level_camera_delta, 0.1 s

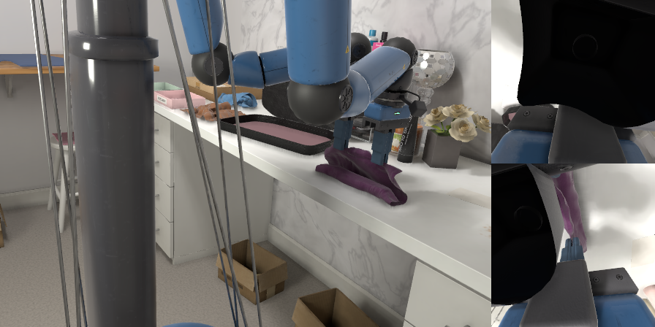R 315 288 926, -1 100 0, 85 1 52, 2. L 248 287 1020, -1 100 -1, -85 -1 -53, 2. Base. Camera 1126, 2 32 95, 100 -6 0

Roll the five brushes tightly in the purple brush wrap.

R492503494500500500501 L491503494500500500501 B500500500
